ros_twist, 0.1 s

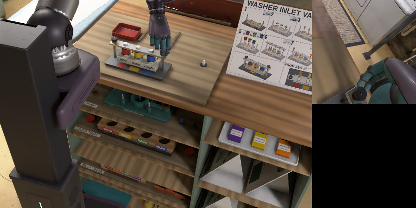R 480 -204 1005, 0 -1 -100, -89 -46 0, 23, tips 15 24 124, 24 63 125, 6 61 125, -10 40 66, -22 39 60. Base. Camera -699 -502 1856, 71 19 -68, 29 -96 3

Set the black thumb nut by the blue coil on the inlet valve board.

twist: {linear: {x: -0.001, y: -0.002, z: -0.003}, angular: {x: -0.01, y: 0.03, z: -0.04}}
gripper: {position: 0.020}
thumb: {thumb_x: 0.000, thumb_y: 0.000, thumb_z: 0.000}
index: {index_x: 0.000, index_y: -0.012, index_z: 0.000}
middle: {middle_x: 0.000, middle_y: 0.012, middle_z: -0.003}
ring: {ring_x: 0.000, ring_y: 0.000, ring_z: 0.000}
little: {little_x: 0.000, little_y: 0.000, little_z: 0.000}
cmd_vel: {linear: {x: 0.000, y: 0.000}, angular: {z: 0.00}}
